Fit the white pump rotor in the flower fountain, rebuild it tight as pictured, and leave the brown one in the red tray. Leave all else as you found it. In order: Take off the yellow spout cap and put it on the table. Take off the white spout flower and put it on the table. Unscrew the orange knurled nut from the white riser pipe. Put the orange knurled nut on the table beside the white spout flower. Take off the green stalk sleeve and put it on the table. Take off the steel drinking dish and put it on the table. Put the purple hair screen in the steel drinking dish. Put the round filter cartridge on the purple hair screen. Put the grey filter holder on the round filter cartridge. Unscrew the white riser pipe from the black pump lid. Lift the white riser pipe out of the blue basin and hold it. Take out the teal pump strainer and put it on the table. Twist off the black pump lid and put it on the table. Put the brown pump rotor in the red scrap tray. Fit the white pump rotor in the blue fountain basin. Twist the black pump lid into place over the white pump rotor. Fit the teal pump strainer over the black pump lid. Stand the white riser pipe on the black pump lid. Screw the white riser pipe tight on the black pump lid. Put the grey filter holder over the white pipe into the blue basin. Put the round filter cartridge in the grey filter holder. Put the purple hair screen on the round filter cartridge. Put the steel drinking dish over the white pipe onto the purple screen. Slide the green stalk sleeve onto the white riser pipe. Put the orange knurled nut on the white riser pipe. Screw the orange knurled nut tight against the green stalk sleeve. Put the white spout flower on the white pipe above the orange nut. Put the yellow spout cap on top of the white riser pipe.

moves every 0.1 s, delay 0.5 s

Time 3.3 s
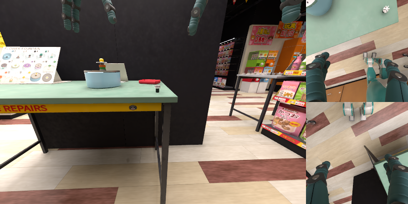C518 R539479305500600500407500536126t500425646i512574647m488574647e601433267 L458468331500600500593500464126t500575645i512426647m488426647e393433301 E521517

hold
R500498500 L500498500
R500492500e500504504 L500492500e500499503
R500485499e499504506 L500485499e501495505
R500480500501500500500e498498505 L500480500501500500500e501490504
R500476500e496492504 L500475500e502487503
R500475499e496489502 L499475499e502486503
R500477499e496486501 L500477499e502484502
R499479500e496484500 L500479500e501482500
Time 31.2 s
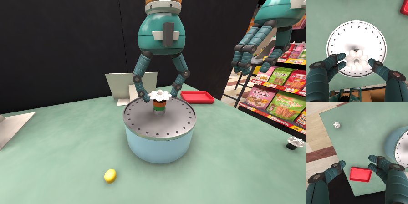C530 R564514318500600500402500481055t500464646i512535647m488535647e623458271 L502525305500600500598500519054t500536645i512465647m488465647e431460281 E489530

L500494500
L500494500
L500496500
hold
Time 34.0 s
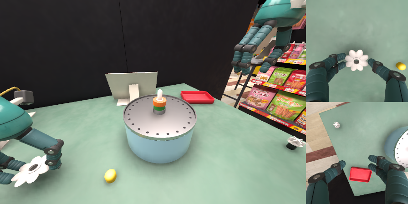C530 R564513318500600500402500481055t500464646i512535647m488535647e623458271 L439552275500600500598500520052t500535645i512466646m488466646e375468245 E489530

Lt500495500i500504500m500504500
Lt500498500i500501500m500501500
Lt500501500i500499500m500499500
Lt500502500i500498500m500498500
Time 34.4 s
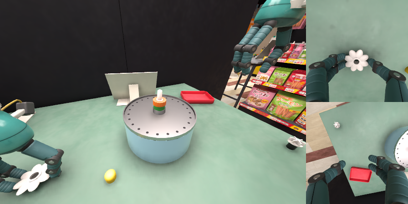C530 R564514318500600500402500481055t500464646i512535647m488535647e623458271 L438557274500600500598500520052t500535645i512466646m488466646e374471244 E489530

Lt500503500i500497500m500497500
Lt500503500i500497500m500496500
Lt500503500m500497500
Li500498500
L500498500
L500490500
L501481501500503500500t500496500i500504500m500504500
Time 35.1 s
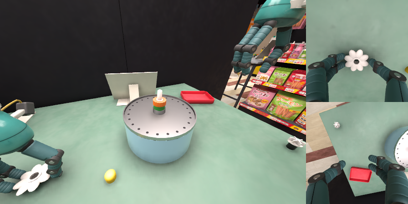C530 R564514318500600500402500481055t500464646i512535647m488535647e623458271 L438557274500600500598500520056t500537646i512464646m488464646e374471244 E489530

L509475505500518500500t500495500i500505500m500505500
L518472509500534500500t500495500
L527470513500543501500t500499500i500501500m500501500
L535469517500546501500t500496499i500503500m500503500e525484530
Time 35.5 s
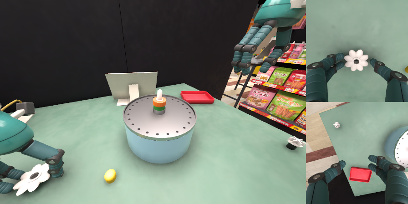C530 R564514318500600500402500481055t500464646i512535647m488535647e623458271 L438557274500600500598500520061t500540646i512462646m488461646e374471244 E489530

L539471519500545500500t500497500e530484532
L540472520500544500500t500497500i500502500m500502500
L541474519500544500500t500499500i500501500m500501500
L541473520500544500500
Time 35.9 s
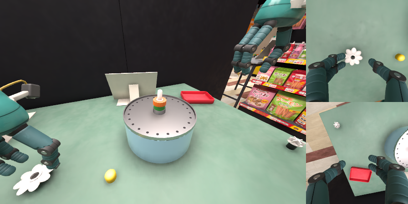C530 R564513318500600500402500481055t500464646i512535647m488535647e623458272 L442546276500600500600500493054t500536646i512465646m488465646e376465247 E489530

L541475520500544500500
L542476520500545500500
L543478521500546500500
L544480521501547500500
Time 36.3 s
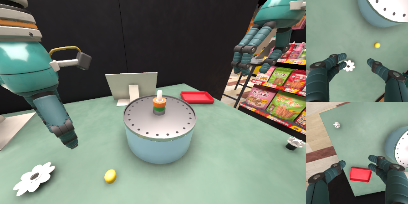C530 R564514318500600500402500481055t500464646i512535647m488535647e623459271 L458534284500600500572500430048t500533645i512467646m488467646e389459261 E489530

L544484521501550500500
L541490520500551500500e542497512
L532501516500548500500
L522511511501541500500
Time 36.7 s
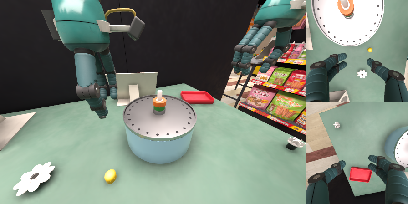C530 R564514318500600500402500481055t500464646i512535647m488535647e623459271 L477522293500600500512500401048t500532645i512468646m488468646e405455272 E489530

L511517505501524499500
L503518502501508499500
L499511500
L500504499500500500500
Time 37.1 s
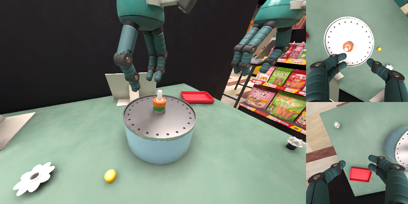C530 R564514318500600500402500481055t500464646i512535647m488535647e623459271 L496515302500600499441499419048t500532645i512468646m488468646e425454279 E489530

L500500500
hold
L499501500t500497500i500504500m500504500
L499509500t500496500i500503500m500503500
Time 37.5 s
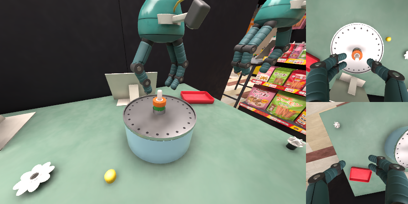C530 R564514318500600500402500481055t500464646i512535647m488535647e623458271 L502521305500600500414500448048t500532645i512468646m488468646e431458280 E489530

L499517500t500498500
L500517500t500495499i500504499m500504499
L500513500t500501500i500501500m500501500
L500507500t500501500
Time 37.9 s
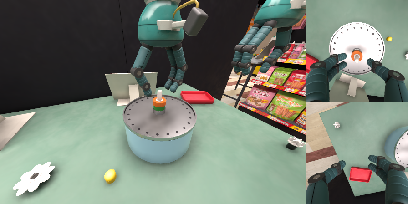C530 R564514318500600500402500481055t500464646i512535647m488535647e623458271 L502522305500600500414500448048t500532645i512468646m488468646e431459280 E489530

Lt500502501
hold
Lt500496500i500504500m500504500
Lt500495500
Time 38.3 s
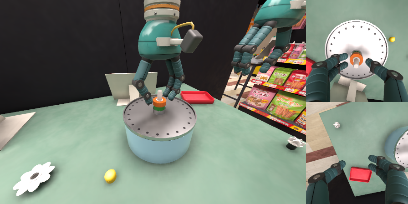C530 R564514318500600500402500481055t500464646i512535647m488535647e623458271 L502528305500600500414500448039t500528645i512472646m488472646e431462280 E489530

Lt500495500i500504500m500504500
Lt500495500i500504500m500504500
Lt500495500i500504500m500504500
Lt500495500i500504500m500504500
Lt500501500i500504500m500504500
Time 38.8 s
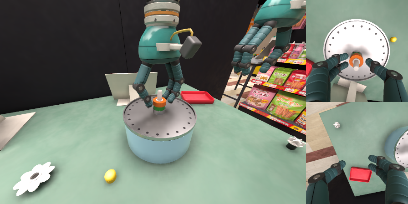C530 R564514318500600500402500481055t500464646i512535647m488535647e623458271 L502529305500600500414500448038t500528645i512473646m488473646e431463281 E489530

Lt500497499i500501500m500501500
Lt500490496i500506498m500506498
Lt500483494i500510497m500510497
Lt500482493i500512496m500512496
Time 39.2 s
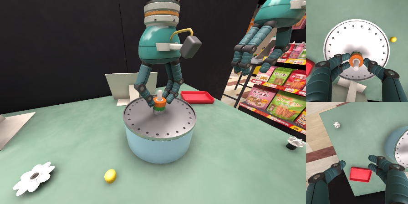C530 R564514318500600500402500481055t500464646i512535647m488535647e623458271 L501529305500600500414500448028t500523646i512477646m488477646e431463281 E489530

Li500513496m500513496
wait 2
L500500500500476500500
L500500499500452500500
L500500499500443500500
L501500500499443500500
L501500500499443499500
L501500500500443499500
